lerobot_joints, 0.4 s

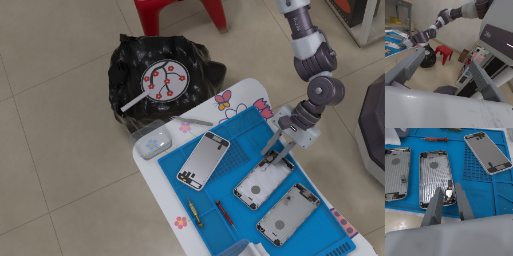R joints 30 67 -79 107 21 -64 -104, 503 -455 15, 68 -42 -60, -38 -90 20, 27. L joints 43 48 -44 110 -60 51 -132, 355 62 274, -42 -90 -7, -90 41 10, 104. Torso joints 611. Camera 978 -272 1265, -36 -28 -89, -36 92 -15
{"right_j1.pos": 30.4, "right_j2.pos": 66.6, "right_j3.pos": -79.4, "right_j4.pos": 107.5, "right_j5.pos": 21.4, "right_j6.pos": -63.6, "right_j7.pos": -103.9, "right_grip.pos": 26, "left_j1.pos": 43.4, "left_j2.pos": 48.4, "left_j3.pos": -43.6, "left_j4.pos": 109.8, "left_j5.pos": -60.1, "left_j6.pos": 50.5, "left_j7.pos": -131.6, "left_grip.pos": 100, "t1.pos": 611.3}

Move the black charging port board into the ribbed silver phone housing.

{"right_j1.pos": 30.5, "right_j2.pos": 66.9, "right_j3.pos": -79.1, "right_j4.pos": 107.9, "right_j5.pos": 20.9, "right_j6.pos": -63.8, "right_j7.pos": -103.7, "right_grip.pos": 26, "left_j1.pos": 43.4, "left_j2.pos": 48.3, "left_j3.pos": -43.7, "left_j4.pos": 109.8, "left_j5.pos": -60.1, "left_j6.pos": 50.5, "left_j7.pos": -131.6, "left_grip.pos": 100, "t1.pos": 611.3}
